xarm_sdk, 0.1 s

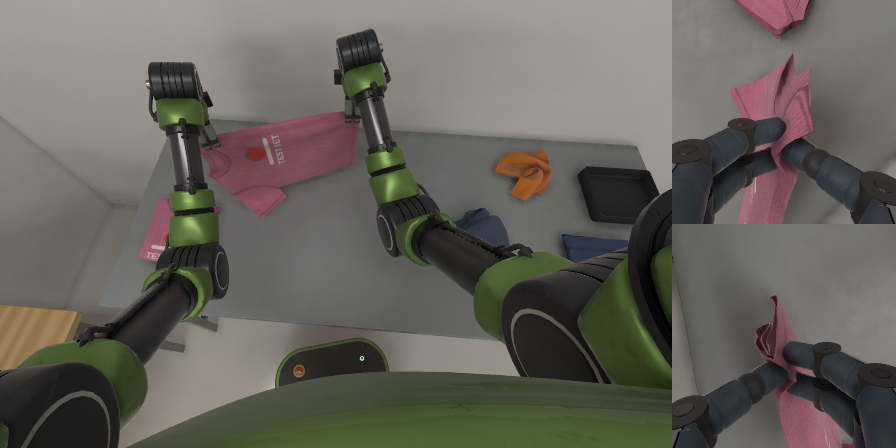R 711 -167 278, 0 0 -100, -99 16 0, 0, tips 0 -6 141, 12 8 144, -12 7 144. L 689 203 279, 0 0 -100, 97 25 0, 0, tips 0 6 142, 12 -7 144, -12 -8 144. Base. Camera 97 -11 902, 43 -8 -90, -18 -98 0
right.set_servo_cartesian([710.9, -167.1, 277.7, 179.8, -0.2, -99.1])
right.set_gripper_position(0)
right.move_thumb(0.0, -5.8, 141.1)
right.move_index(11.5, 7.7, 143.8)
right.move_middle(-11.5, 6.8, 143.5)
left.set_servo_cartesian([688.6, 203.0, 278.7, -180.0, 0.2, 104.3])
left.set_gripper_position(0)
left.move_thumb(0.0, 6.2, 141.5)
left.move_index(11.5, -7.2, 143.8)
left.move_middle(-11.5, -7.7, 143.9)
base.move(0.0, 0.0, 0.0)

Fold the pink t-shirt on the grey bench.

right.set_servo_cartesian([726.5, -155.3, 303.3, 180.0, -0.2, -97.6])
right.move_thumb(0.0, 11.2, 131.4)
right.move_index(11.5, -7.0, 136.8)
right.move_middle(-11.5, -7.7, 136.6)
left.set_servo_cartesian([693.2, 213.2, 303.6, -180.0, 0.0, 106.3])
left.set_gripper_position(3)
left.move_thumb(0.0, -11.6, 131.5)
left.move_index(11.5, 7.1, 137.2)
left.move_middle(-11.5, 6.5, 136.8)
base.move(0.1, -0.1, 0.0)
